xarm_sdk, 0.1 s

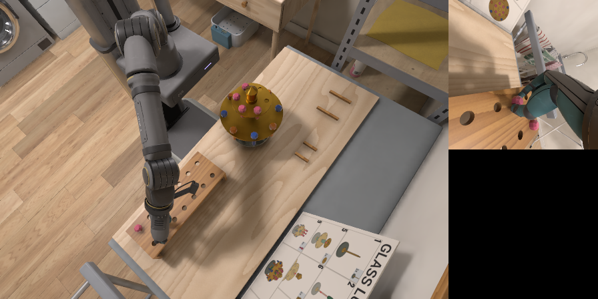R 495 -422 97, -21 -15 -97, 58 -81 0, 8, tips 13 24 104, 14 52 105, 6 37 57. Base. Camera 705 -328 804, -30 24 -92, 77 63 -8
arm.set_servo_cartesian([495.4, -421.5, 97.0, -179.8, 14.8, 35.6])
arm.set_gripper_position(86)
arm.move_thumb(13.0, 23.7, 104.2)
arm.move_index(13.6, 52.2, 105.1)
arm.move_middle(5.6, 36.7, 57.3)
base.move(0.0, 0.0, 0.0)

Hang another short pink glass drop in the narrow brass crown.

arm.set_servo_cartesian([495.2, -421.7, 101.7, -179.8, 14.8, 35.6])
arm.set_gripper_position(0)
arm.move_thumb(14.0, 34.3, 101.3)
arm.move_index(14.9, 42.0, 101.8)
arm.move_middle(5.6, 36.7, 55.2)
base.move(0.0, 0.1, 0.0)
